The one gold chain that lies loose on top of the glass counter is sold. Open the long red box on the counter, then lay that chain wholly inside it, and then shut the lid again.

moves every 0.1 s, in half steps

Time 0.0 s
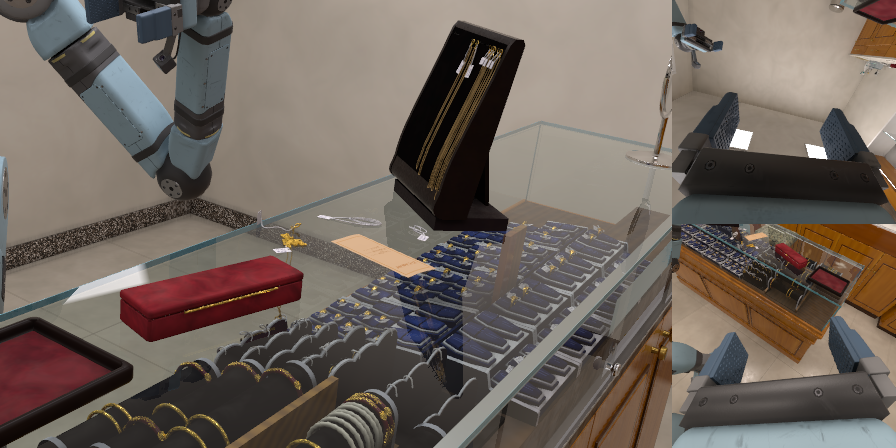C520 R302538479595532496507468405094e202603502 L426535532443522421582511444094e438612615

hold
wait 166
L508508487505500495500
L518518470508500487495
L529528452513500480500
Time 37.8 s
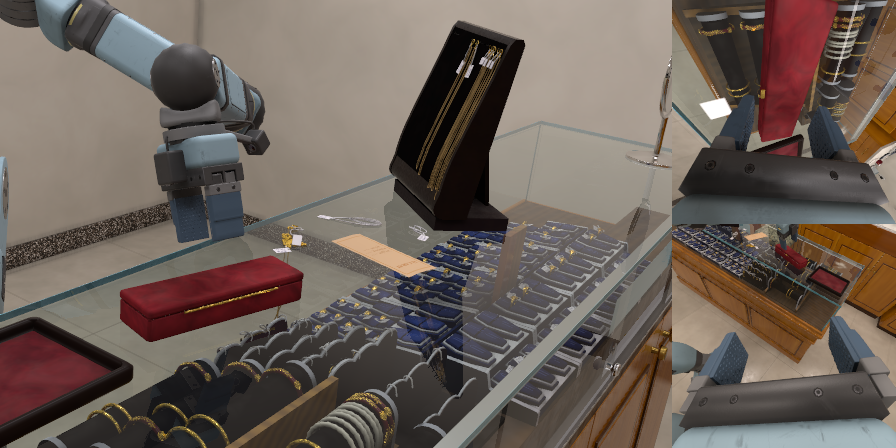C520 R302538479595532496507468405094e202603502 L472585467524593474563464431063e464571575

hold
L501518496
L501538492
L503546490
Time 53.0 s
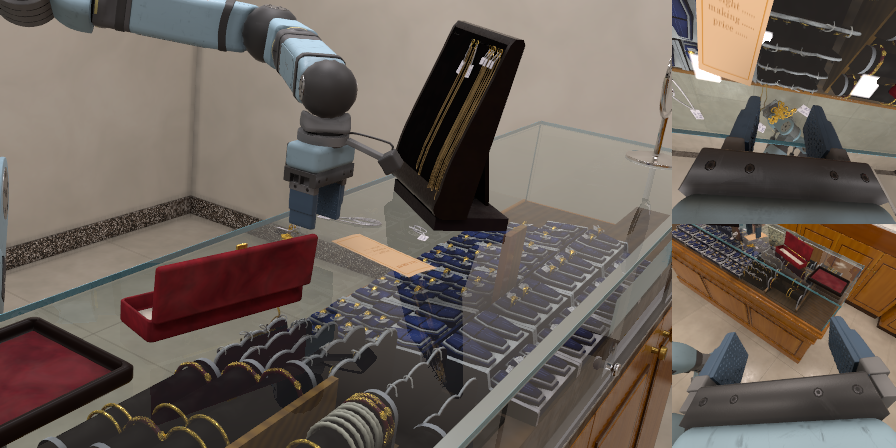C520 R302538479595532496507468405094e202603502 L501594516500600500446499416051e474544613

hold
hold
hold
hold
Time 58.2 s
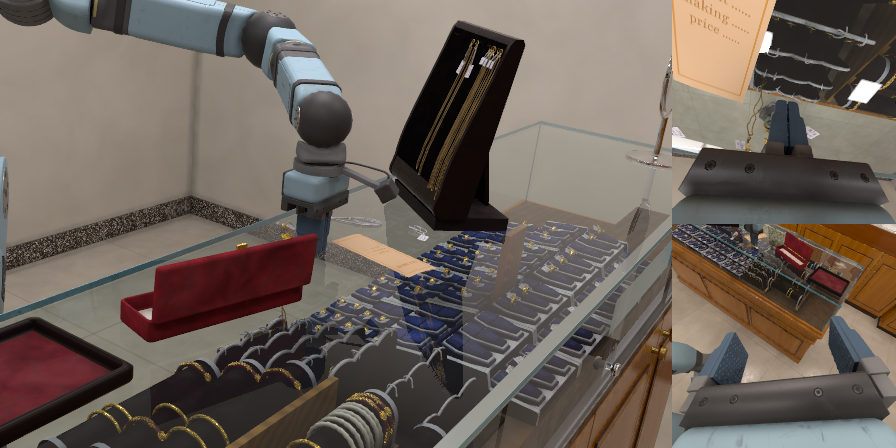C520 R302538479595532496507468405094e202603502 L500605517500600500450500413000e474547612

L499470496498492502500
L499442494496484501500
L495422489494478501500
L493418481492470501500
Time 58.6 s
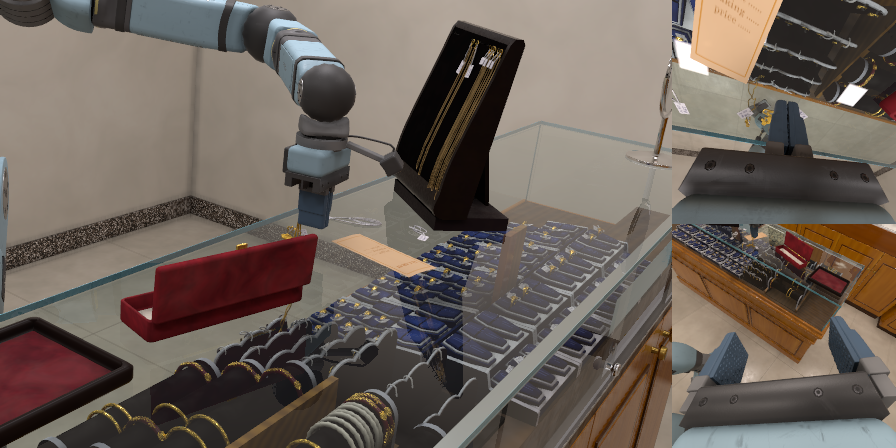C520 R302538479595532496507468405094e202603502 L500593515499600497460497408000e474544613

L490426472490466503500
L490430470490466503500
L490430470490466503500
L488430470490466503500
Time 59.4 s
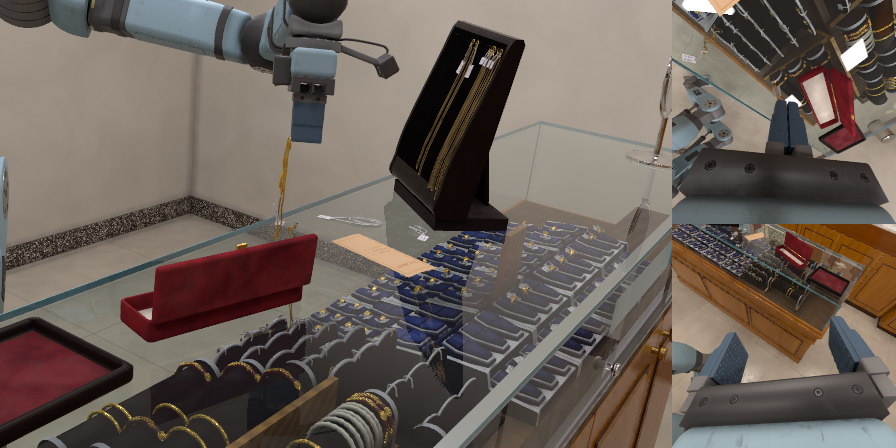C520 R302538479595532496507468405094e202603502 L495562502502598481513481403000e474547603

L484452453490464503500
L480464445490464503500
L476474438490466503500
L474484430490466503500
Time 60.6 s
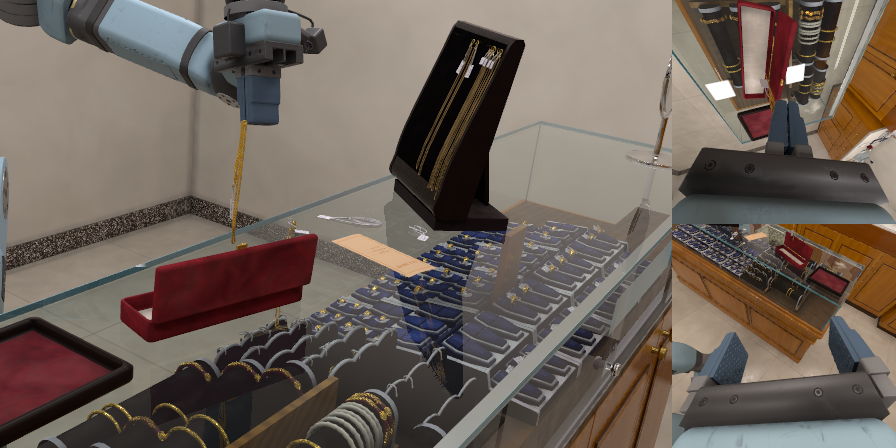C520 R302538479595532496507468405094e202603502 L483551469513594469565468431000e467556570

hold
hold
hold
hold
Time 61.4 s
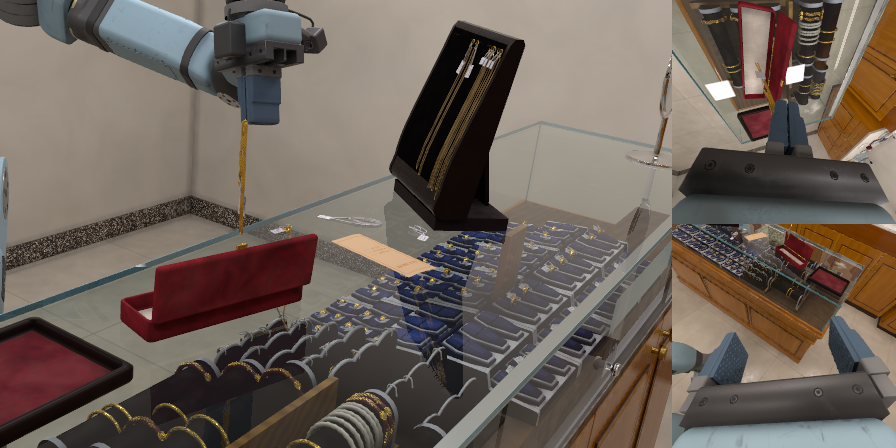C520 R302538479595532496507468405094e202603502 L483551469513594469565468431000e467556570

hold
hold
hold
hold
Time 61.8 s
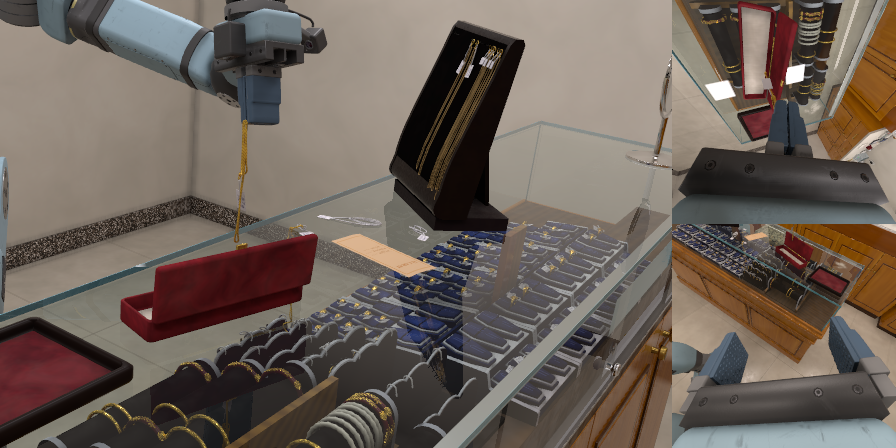C520 R302538479595532496507468405094e202603502 L483551469513594469565468431000e467556570

hold
hold
hold
hold
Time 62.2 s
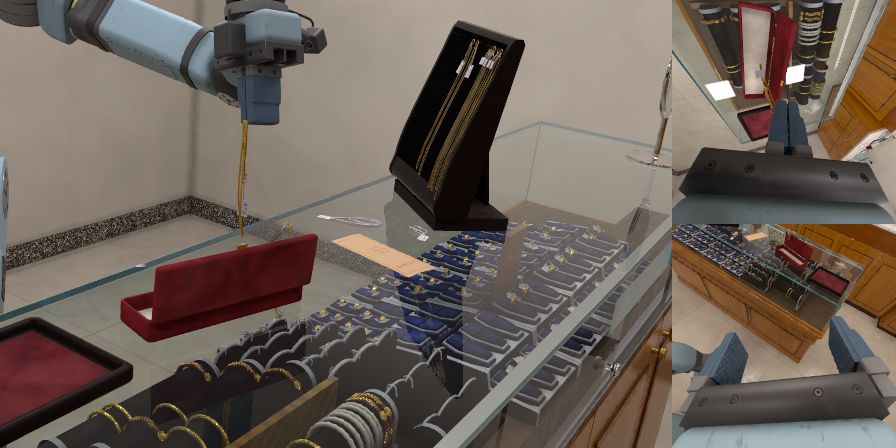C520 R302538479595532496507468405094e202603502 L483551469513594469565468431000e467556570

hold
hold
hold
hold
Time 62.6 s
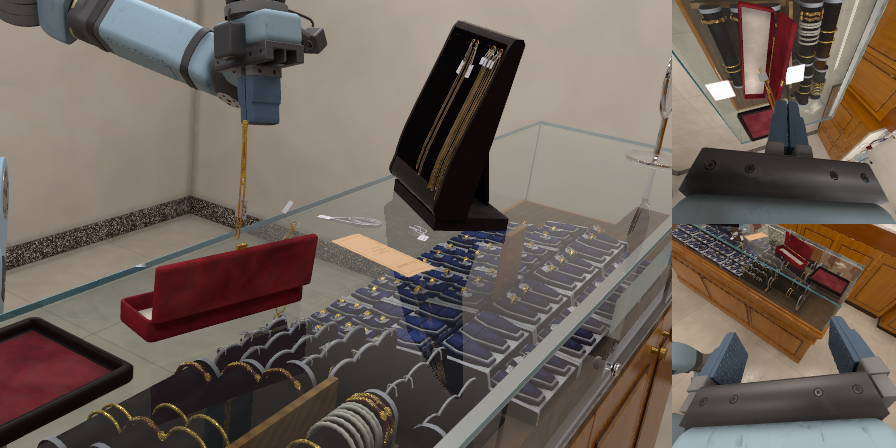C520 R302538479595532496507468405094e202603502 L483551469513594469565468431000e467556570

hold
hold
hold
hold
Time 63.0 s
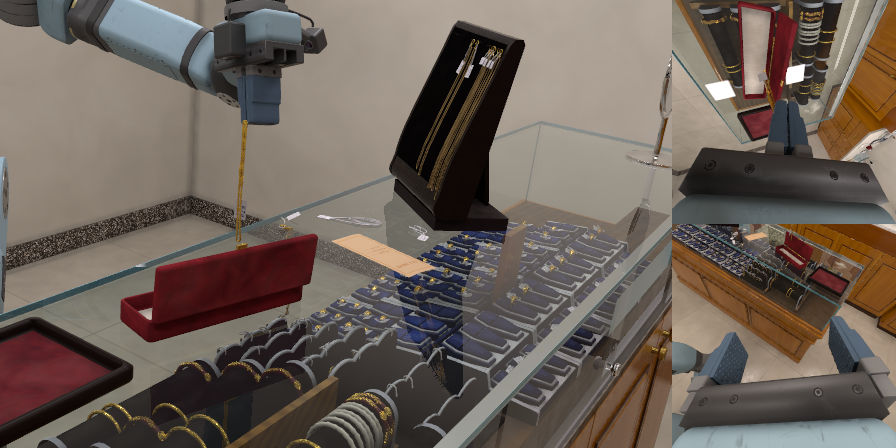C520 R302538479595532496507468405094e202603502 L483551469513594469565468431000e467556570

hold
hold
hold
hold
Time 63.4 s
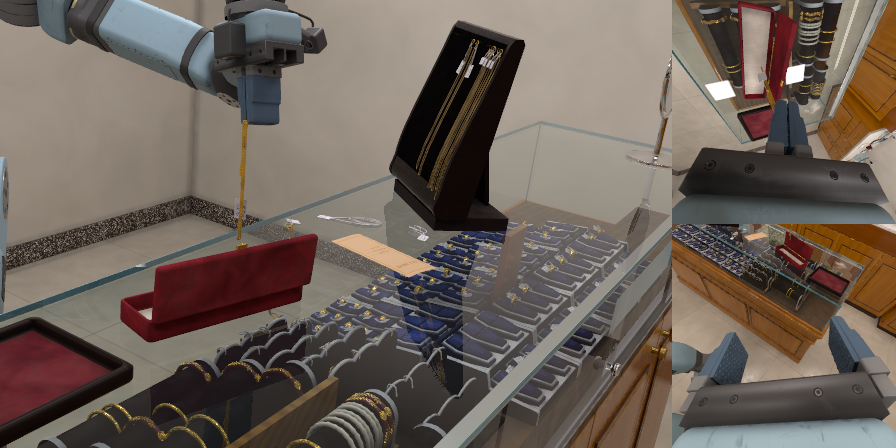C520 R302538479595532496507468405094e202603502 L483551469513594469565468431000e467556570

hold
hold
hold
hold
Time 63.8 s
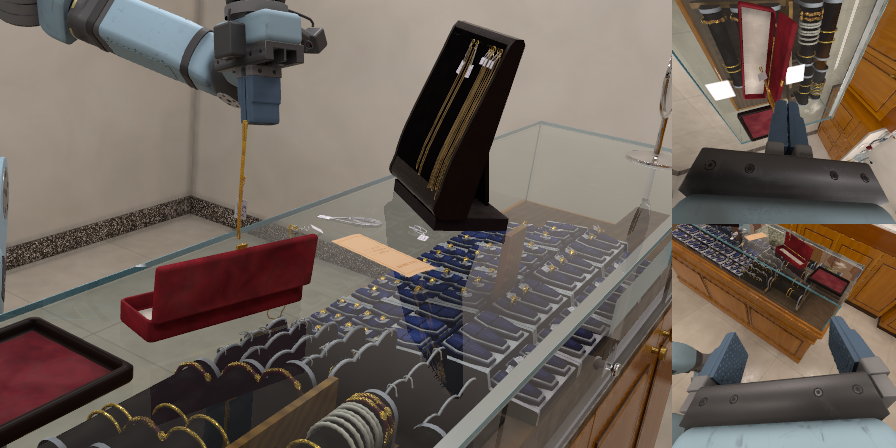C520 R302538479595532496507468405094e202603502 L483551469513594469565468431000e467556570

hold
hold
hold
hold
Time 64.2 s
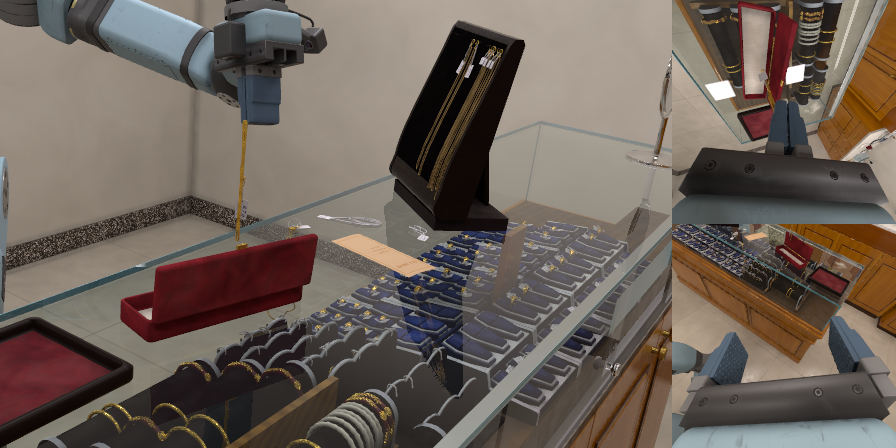C520 R302538479595532496507468405094e202603502 L483551469513594469565468431000e467556570

hold
hold
hold
hold
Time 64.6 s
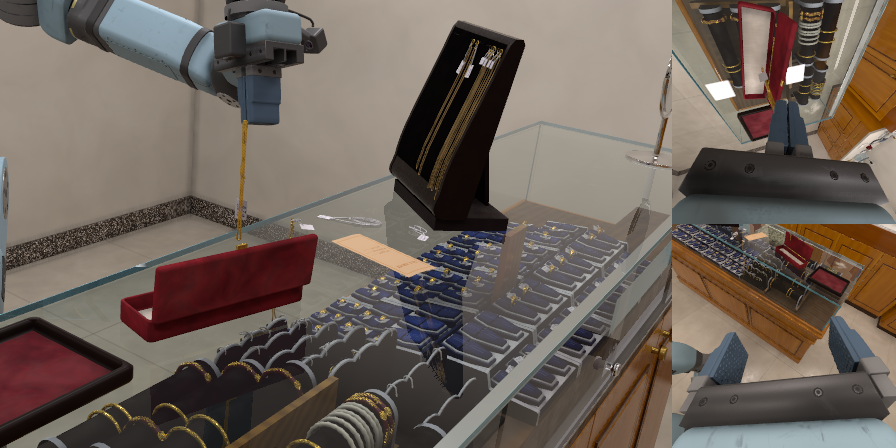C520 R302538479595532496507468405094e202603502 L483551469513594469565468431000e467556570

hold
hold
hold
hold
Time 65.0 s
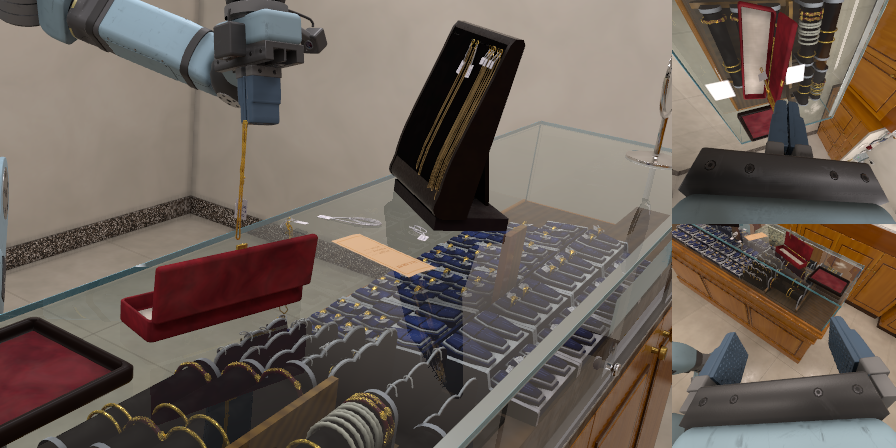C520 R302538479595532496507468405094e202603502 L483551469513594469565468431000e467556570

hold
hold
hold
hold
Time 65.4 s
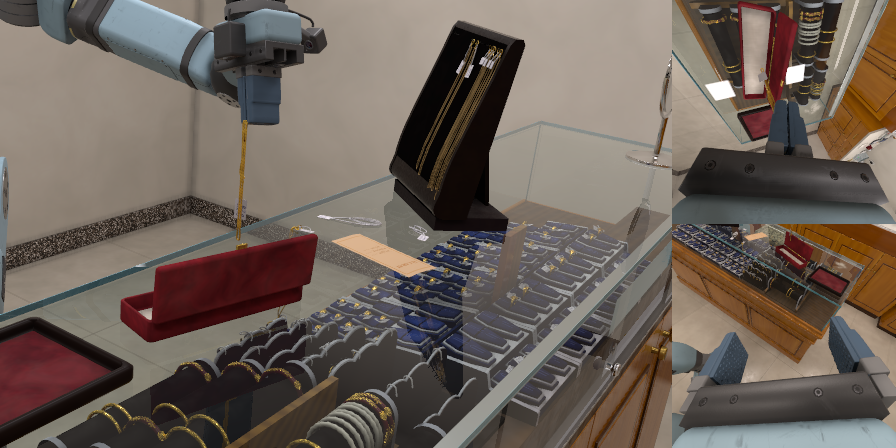C520 R302538479595532496507468405094e202603502 L483551469513594469565468431000e467556570

hold
hold
hold
hold
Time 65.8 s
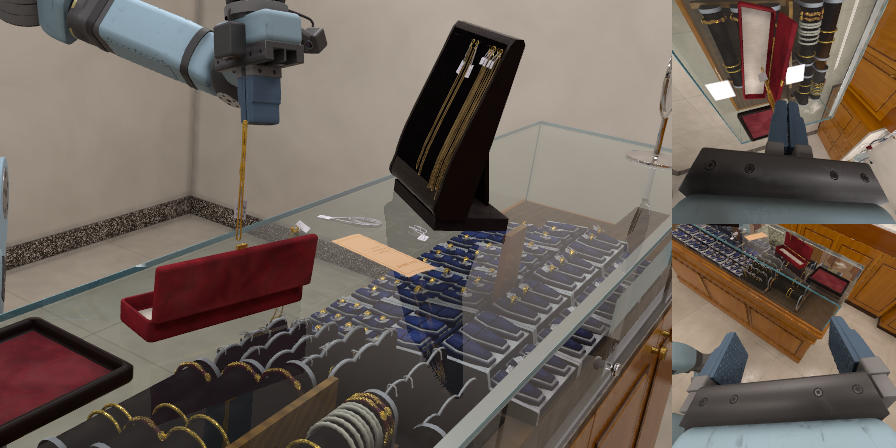C520 R302538479595532496507468405094e202603502 L483551469513594469565468431000e467556570

hold
hold
hold
hold
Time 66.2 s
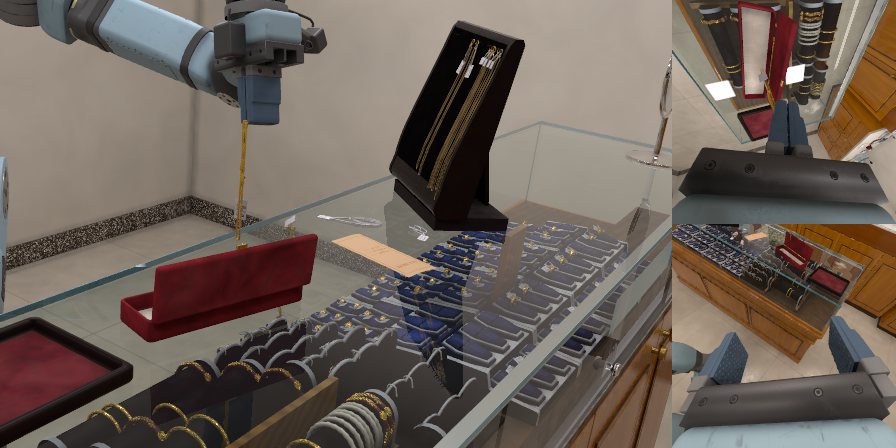C520 R302538479595532496507468405094e202603502 L483551469513594469565468431000e467556570

hold
hold
hold
hold
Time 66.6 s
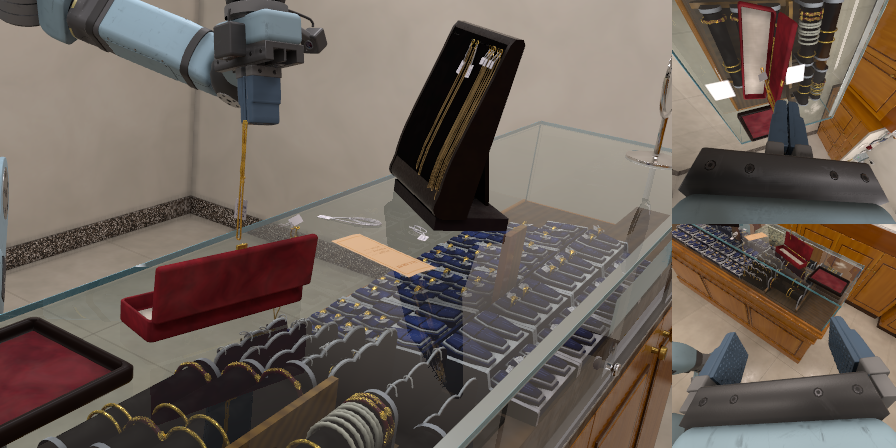C520 R302538479595532496507468405094e202603502 L483551469513594469565468431000e467556570

hold
hold
hold
hold
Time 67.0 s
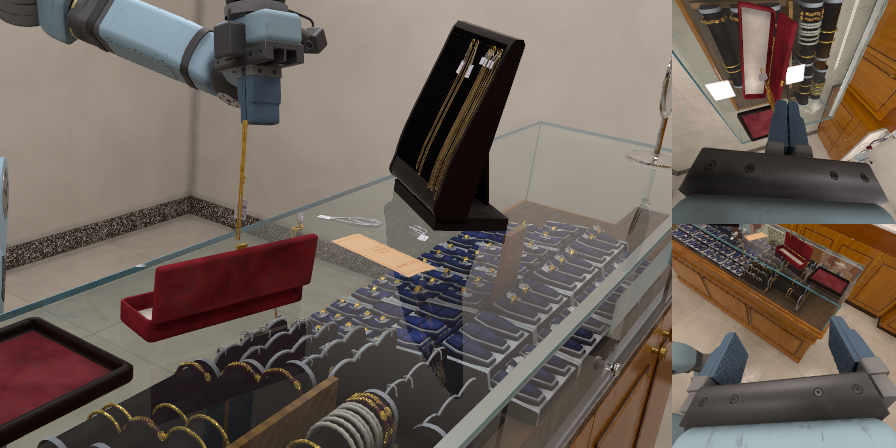C520 R302538479595532496507468405094e202603502 L483551469513594469565468431000e467556570

hold
hold
hold
hold
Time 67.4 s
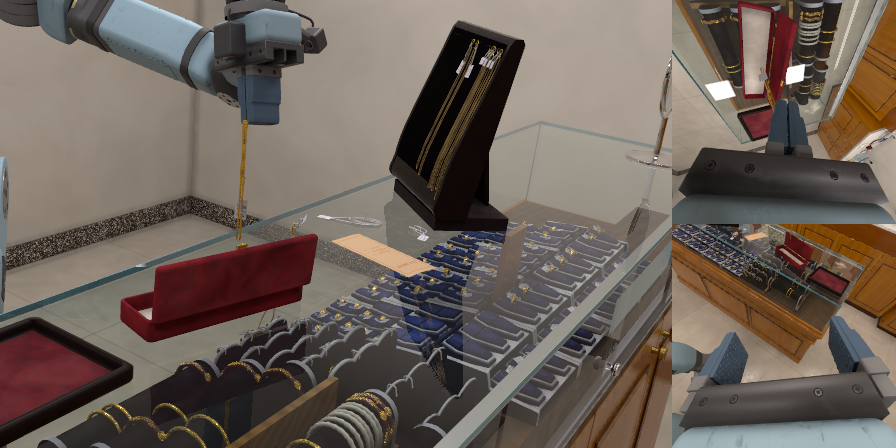C520 R302538479595532496507468405094e202603502 L483551469513594469565468431000e467556570

hold
hold
hold
hold
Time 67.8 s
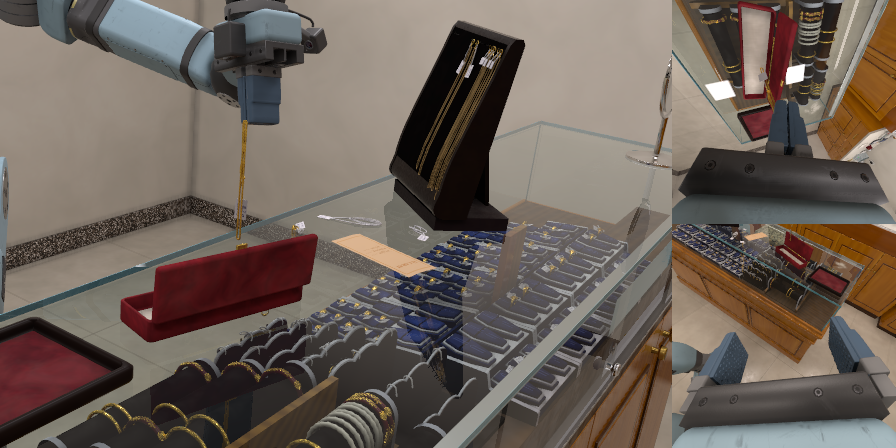C520 R302538479595532496507468405094e202603502 L483551469513594469565468431000e467556570

hold
hold
hold
hold
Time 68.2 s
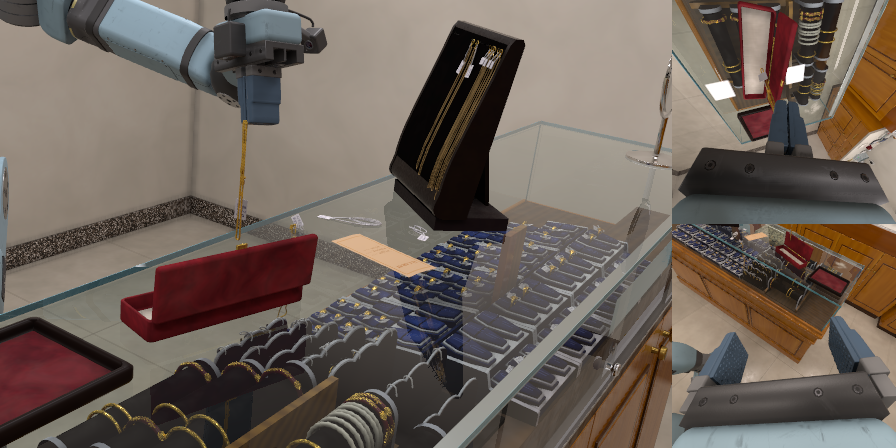C520 R302538479595532496507468405094e202603502 L483551469513594469565468431000e467556570

hold
hold
hold
L500516498
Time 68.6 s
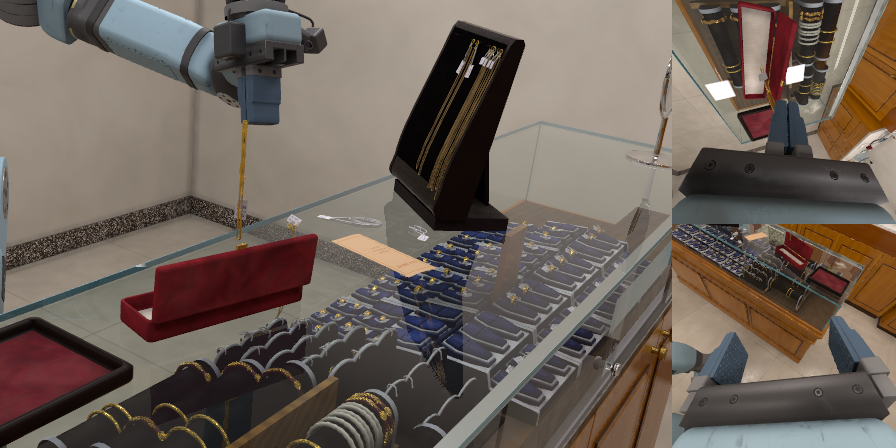C520 R302538479595532496507468405094e202603502 L483551469513594469565468431000e467556570

L498534498500500498500
L498550500503500494500e499520510
L498558500505498493500e497524510
L496564497505498495500
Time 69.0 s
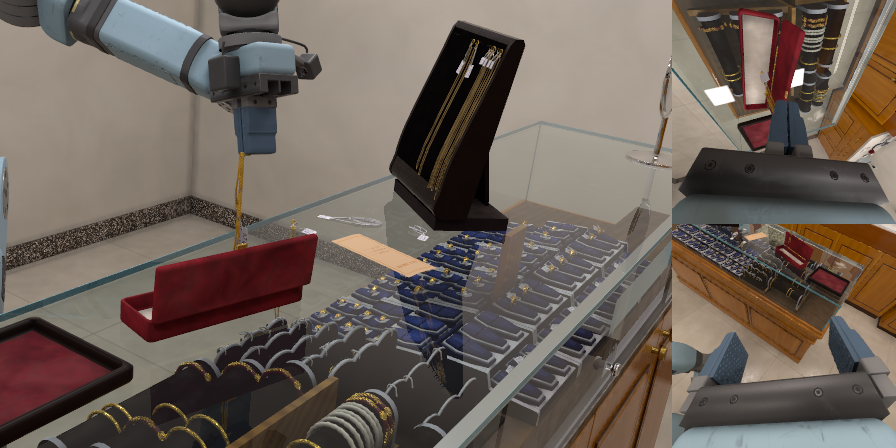C520 R302538479595532496507468405094e202603502 L483561469517594471564467431000e467560572

L497564495503500494500
L493556493503500494500
L488548488
L484544484
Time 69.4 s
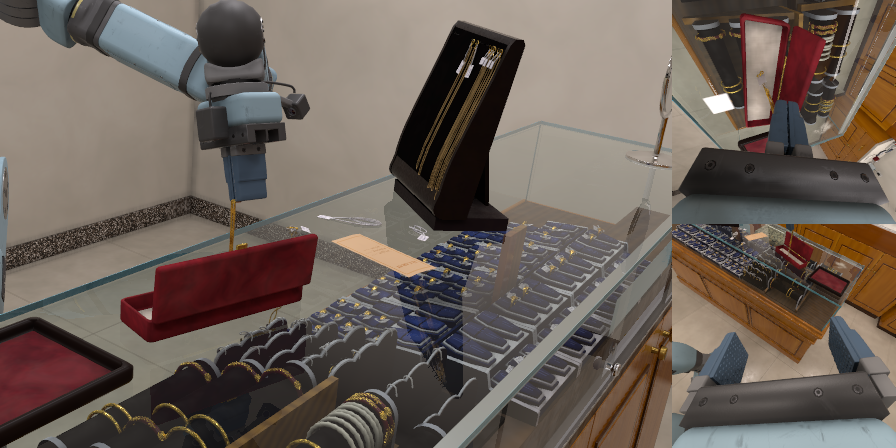C520 R302538479595532496507468405094e202603502 L481574467520594473563467430000e466564574

L482540483500498498500
L480538483
L480538481
L482540481
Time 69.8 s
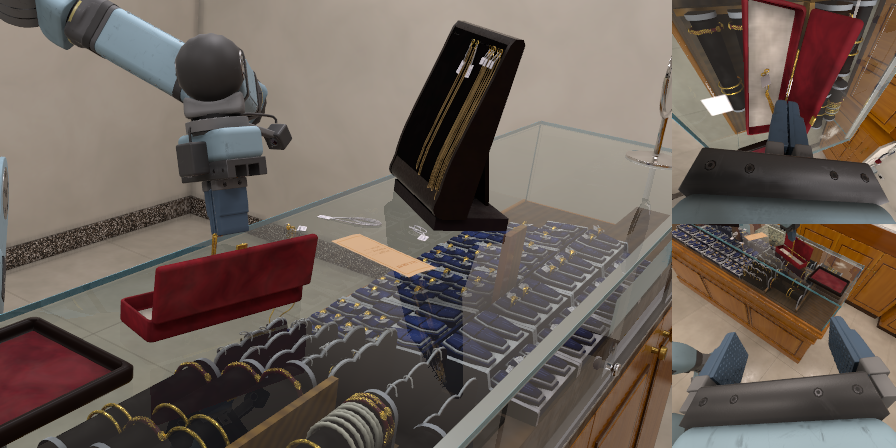C520 R302538479595532496507468405094e202603502 L477583463521594473564466431000e464567571

L480540483500500498500
L480538483
L480538481
L480540481502500498500
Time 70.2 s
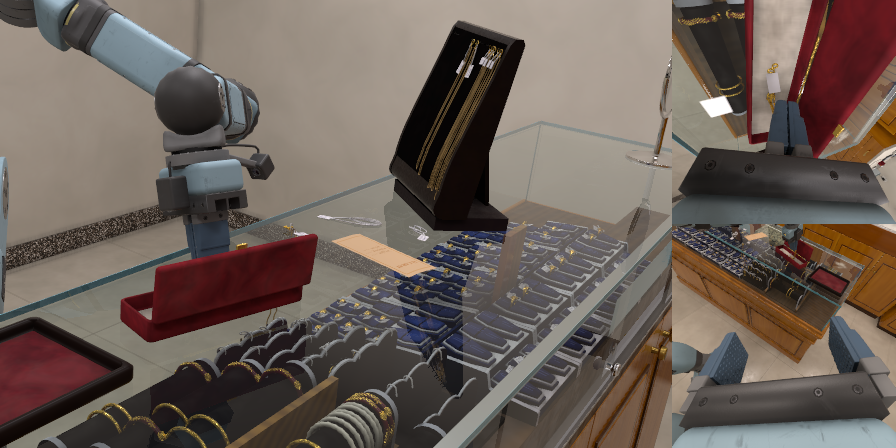C520 R302538479595532496507468405094e202603502 L473592459522594474563466431000e462571569

L482538483
L484534486e486520488
L486528488
L493516493
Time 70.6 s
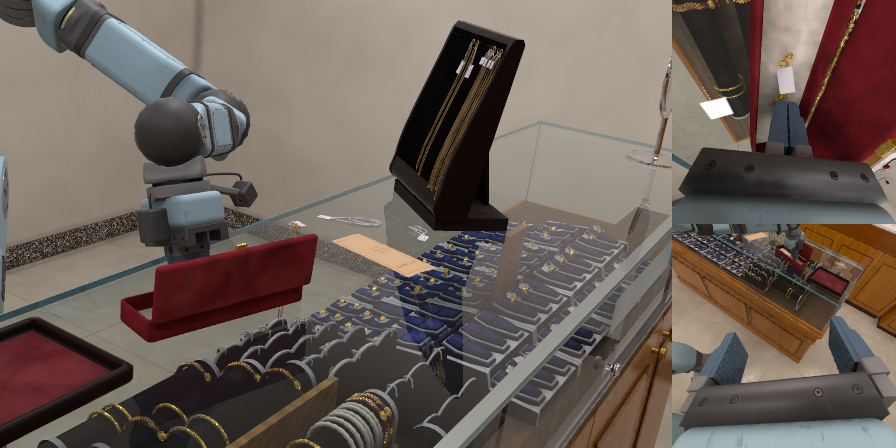C520 R302538479595532496507468405094e202603502 L469599455523594475563466430000e459575566

hold
hold
hold
hold
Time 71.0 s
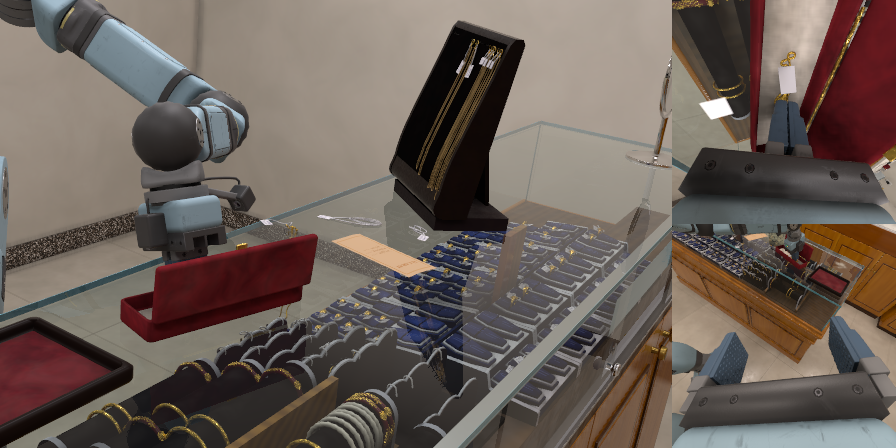C520 R302538479595532496507468405094e202603502 L469600455523594475563466430000e458575565

hold
hold
hold
hold
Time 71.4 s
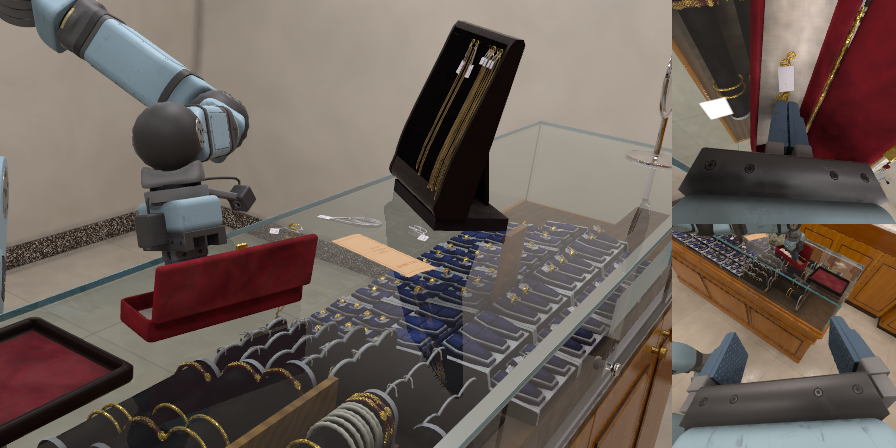C520 R302538479595532496507468405094e202603502 L469600455523594475563466430000e458575565

hold
hold
hold
hold
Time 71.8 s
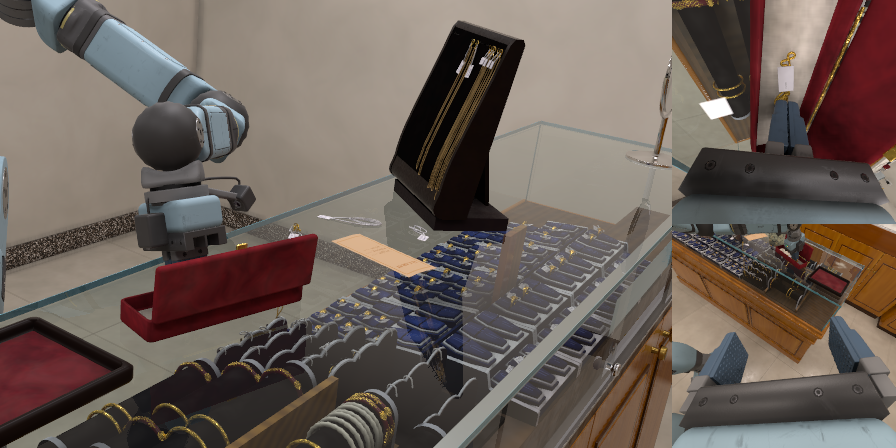C520 R302538479595532496507468405094e202603502 L469600455523594475563466430000e458575565

hold
hold
hold
hold
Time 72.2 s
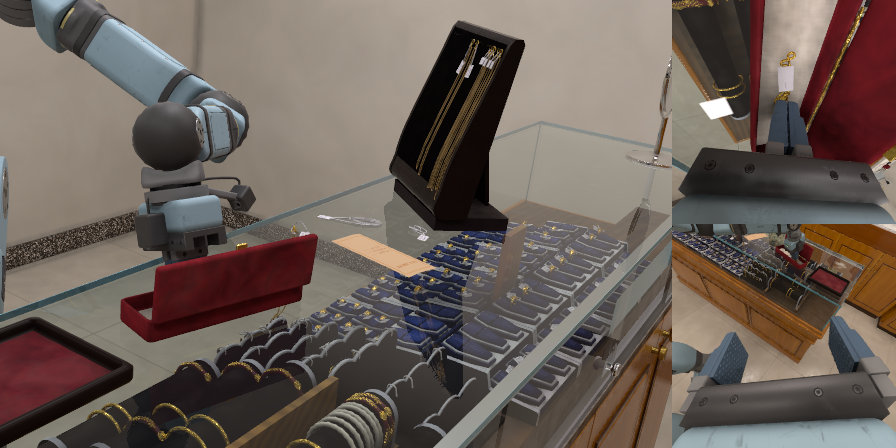C520 R302538479595532496507468405094e202603502 L469600455523594475563466430000e458575565

hold
hold
hold
hold
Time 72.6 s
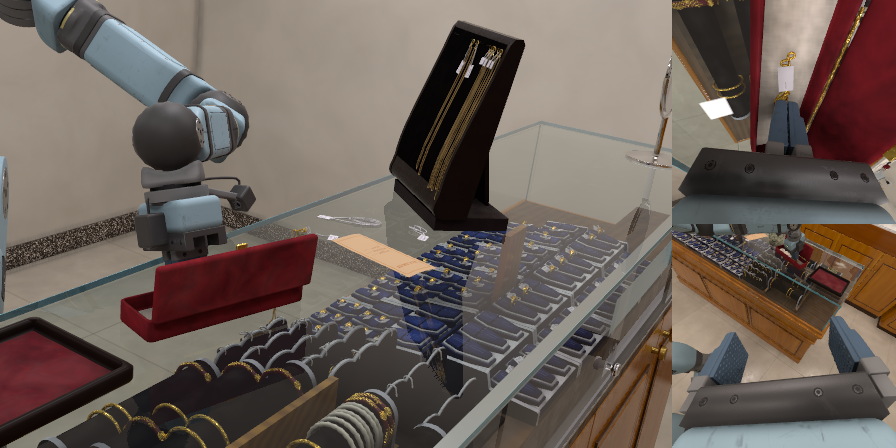C520 R302538479595532496507468405094e202603502 L469600455523594475563466430000e458575565

hold
hold
hold
hold
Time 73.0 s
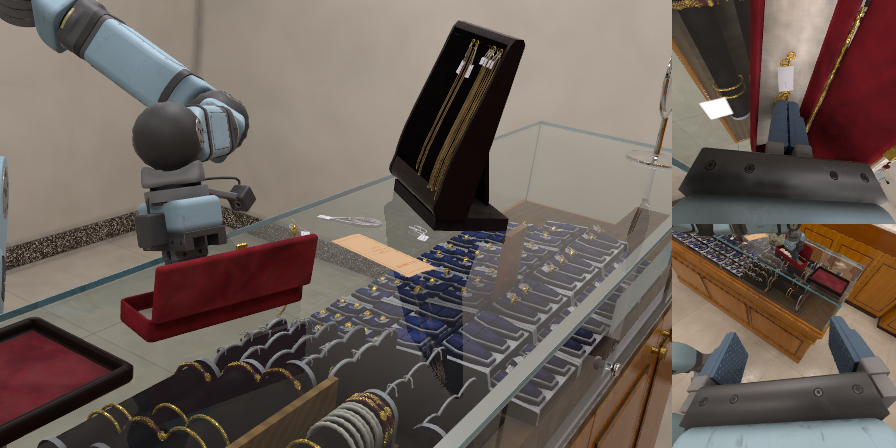C520 R302538479595532496507468405094e202603502 L469600455523594475563466430000e458575565

L500500500500500500519
hold
hold
hold
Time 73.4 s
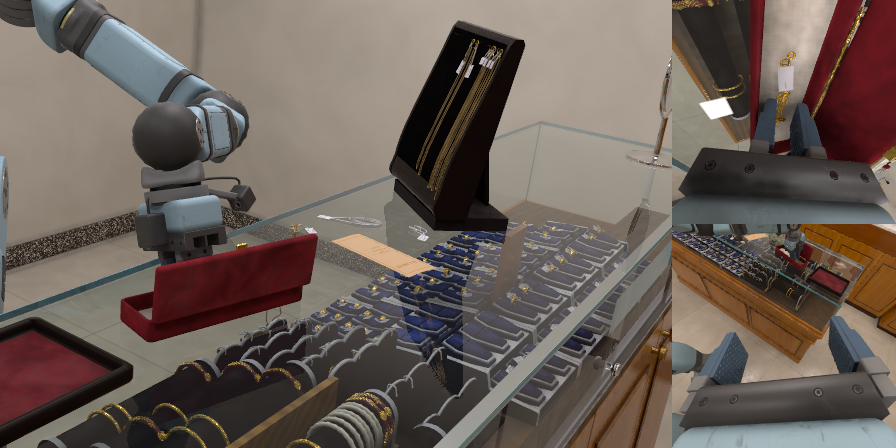C520 R302538479595532496507468405094e202603502 L469600455523594475563466430020e458575565

hold
hold
L500498500500500500503
L498486502498500498500
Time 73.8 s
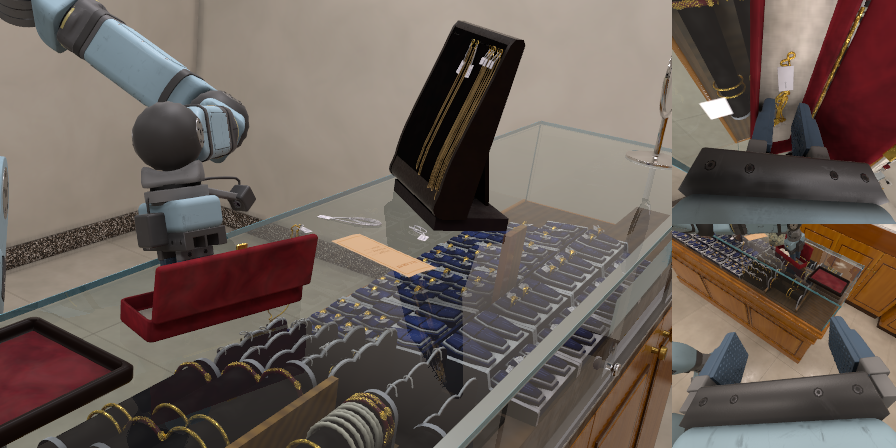C520 R302538479595532496507468405094e202603502 L469600455523594475563466430023e458575565

L497470504497500495505
L499454506493500495500
L503444508491500493511
L521440511489500490500
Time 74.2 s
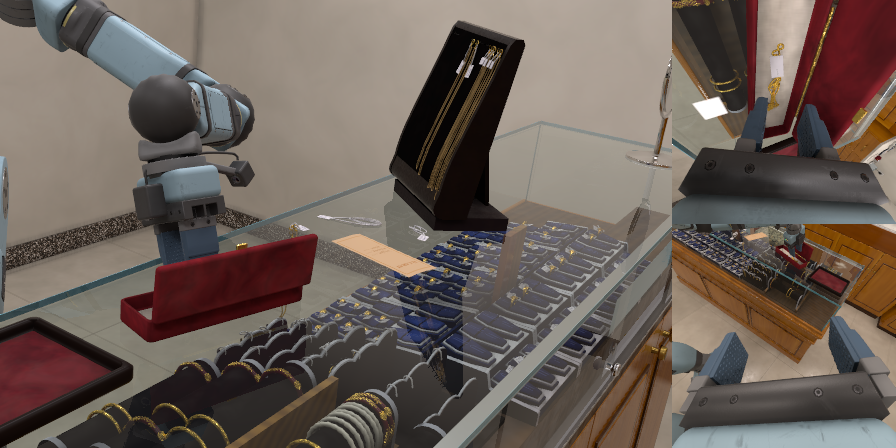C520 R302538479595532496507468405094e202603502 L469591456527592470561460432038e461572568

L537442511489500490506
L539456510491500491500
L529470506493500493500
L518484505
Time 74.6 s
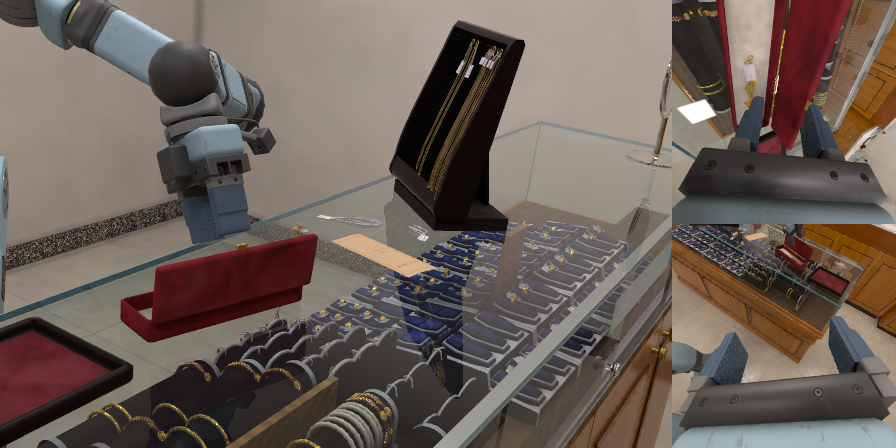C520 R302538479595532496507468405094e202603502 L476580459533587464558451435044e464568572

L506496501498500498500
hold
L500502500500500500500
L500500500
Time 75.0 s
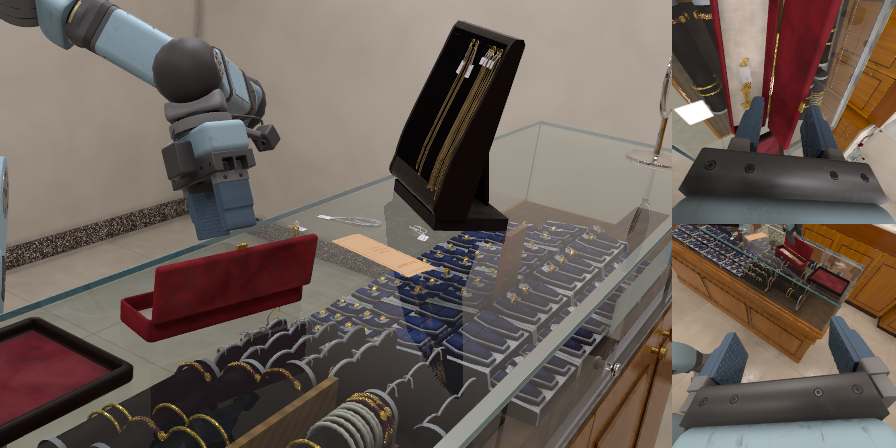C520 R302538479595532496507468405094e202603502 L477580459534587463558450436044e464567572

hold
hold
hold
hold
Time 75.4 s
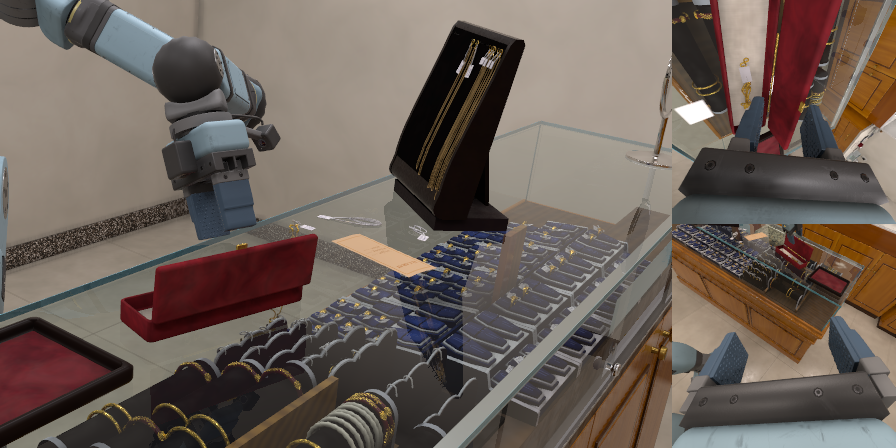C520 R302538479595532496507468405094e202603502 L477580459533587463558450436044e464567572

hold
hold
hold
hold
